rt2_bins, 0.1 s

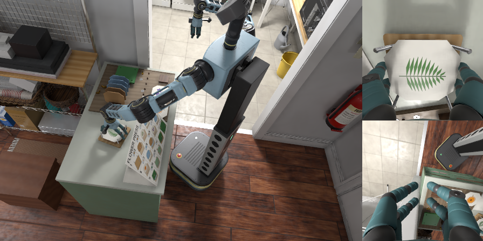R 416 -246 1147, 0 0 -100, -71 71 0, 16, tips 19 -16 131, 19 16 131, -19 16 131, -19 -16 131. L 388 526 855, -1 0 -100, 94 35 -1, 112, tips 19 73 127, 19 -74 126, -19 -73 126, -19 73 126. Base. Camera -324 917 2142, 30 -48 -83, -76 -64 9

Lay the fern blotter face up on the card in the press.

0 128 128 128 128 128 128 219 128 128 128 128 128 128 128 128 128 128 128 128 128 128 127 128 128 128 0 128 130 127 128 126 127 128 126 127 128 130 127 128 128 128
